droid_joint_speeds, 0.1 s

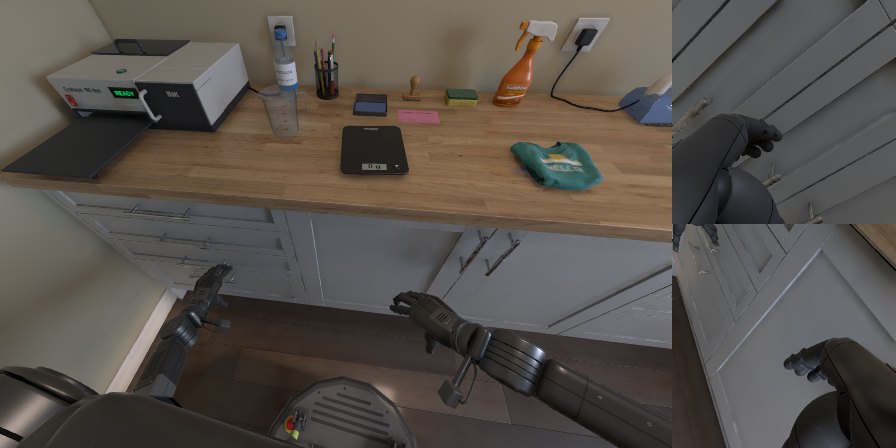R joints 30 56 -68 129 22 -41 29, 325 -94 722, 11 14 -98, 63 76 18, 96, tips 15 -12 123, 21 104 125, 4 106 125, -13 107 122, -28 104 103. L joints -11 18 21 69 127 -17 -110, 378 485 541, 49 9 -87, -85 -16 -50, 96, tips 15 13 123, 21 -109 123, 4 -106 125, -13 -106 122, -28 -104 102. Torso joints 241. Base. Head 14 46. Camera 111 20 1324, 61 17 -78, 24 -97 -2

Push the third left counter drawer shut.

[-0.01, -0.01, 0.00, -0.02, 0.00, 0.01, 0.00, 0.00, 0.000, 0.000, 0.000, 0.000, 0.000, 0.000, 0.000, 0.000, 0.000, 0.000, 0.000, 0.000, 0.000, 0.000, 0.000, -0.65, 0.49, -0.42, 0.62, 0.26, 0.36, 0.41, 0.00, 0.000, 0.000, 0.000, 0.000, 0.000, 0.000, 0.000, 0.000, 0.000, 0.000, 0.000, 0.000, 0.000, 0.000, 0.000, 0.005, 0.000, 0.000, 0.00, 0.00, 0.00]
